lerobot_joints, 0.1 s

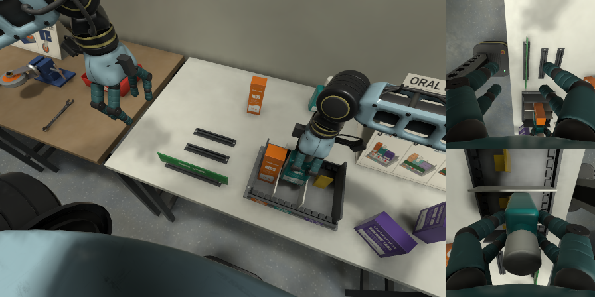R joints 93 28 -103 101 91 -79 -108, 443 -65 1010, 0 -1 -100, -100 -1 0, 34, tips 19 -24 131, 19 26 131, -19 26 131, -19 -24 131. L joints 140 87 -123 128 -77 102 42, 348 331 1155, 0 0 -100, 100 -1 0, 57, tips 19 37 131, 19 -37 131, -19 -37 131, -19 37 131. Torso joints 796. Base. Head 22 57. Camera 119 27 1483, 50 20 -84, 37 -93 0
{"right_j1.pos": 93.4, "right_j2.pos": 27.8, "right_j3.pos": -103.1, "right_j4.pos": 100.8, "right_j5.pos": 90.7, "right_j6.pos": -78.8, "right_j7.pos": -108.0, "right_grip.pos": 30, "right_thumb_x.pos": 18.6, "right_thumb_y.pos": -23.7, "right_thumb_z.pos": 130.6, "right_index_x.pos": 18.6, "right_index_y.pos": 26.4, "right_index_z.pos": 130.9, "right_middle_x.pos": -18.6, "right_middle_y.pos": 26.2, "right_middle_z.pos": 131.0, "right_ring_x.pos": -18.6, "right_ring_y.pos": -24.1, "right_ring_z.pos": 131.0, "left_j1.pos": 140.5, "left_j2.pos": 86.7, "left_j3.pos": -122.6, "left_j4.pos": 128.3, "left_j5.pos": -76.8, "left_j6.pos": 102.3, "left_j7.pos": 41.7, "left_grip.pos": 51, "left_thumb_x.pos": 18.8, "left_thumb_y.pos": 37.0, "left_thumb_z.pos": 131.1, "left_index_x.pos": 18.6, "left_index_y.pos": -36.7, "left_index_z.pos": 130.9, "left_middle_x.pos": -18.6, "left_middle_y.pos": -37.2, "left_middle_z.pos": 130.8, "left_ring_x.pos": -18.6, "left_ring_y.pos": 37.0, "left_ring_z.pos": 130.8, "t1.pos": 796.4, "forward.pos": 0.0, "left.pos": 0.0, "turn_left.pos": 0.0, "pan.pos": 21.7, "tilt.pos": 57.0}

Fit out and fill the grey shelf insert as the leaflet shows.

{"right_j1.pos": 90.1, "right_j2.pos": 27.1, "right_j3.pos": -104.9, "right_j4.pos": 99.2, "right_j5.pos": 87.4, "right_j6.pos": -75.9, "right_j7.pos": -108.1, "right_grip.pos": 17, "right_thumb_x.pos": 18.6, "right_thumb_y.pos": -8.4, "right_thumb_z.pos": 125.6, "right_index_x.pos": 18.6, "right_index_y.pos": 2.0, "right_index_z.pos": 122.1, "right_middle_x.pos": -18.6, "right_middle_y.pos": 2.7, "right_middle_z.pos": 122.7, "right_ring_x.pos": -18.6, "right_ring_y.pos": -1.0, "right_ring_z.pos": 122.2, "left_j1.pos": 140.5, "left_j2.pos": 86.8, "left_j3.pos": -122.6, "left_j4.pos": 128.4, "left_j5.pos": -76.8, "left_j6.pos": 102.3, "left_j7.pos": 41.7, "left_grip.pos": 51, "left_thumb_x.pos": 18.8, "left_thumb_y.pos": 37.1, "left_thumb_z.pos": 130.8, "left_index_x.pos": 18.6, "left_index_y.pos": -36.7, "left_index_z.pos": 130.9, "left_middle_x.pos": -18.6, "left_middle_y.pos": -36.6, "left_middle_z.pos": 131.2, "left_ring_x.pos": -18.6, "left_ring_y.pos": 36.6, "left_ring_z.pos": 130.7, "t1.pos": 796.5, "forward.pos": 0.1, "left.pos": 0.0, "turn_left.pos": 0.0, "pan.pos": 21.7, "tilt.pos": 57.0}
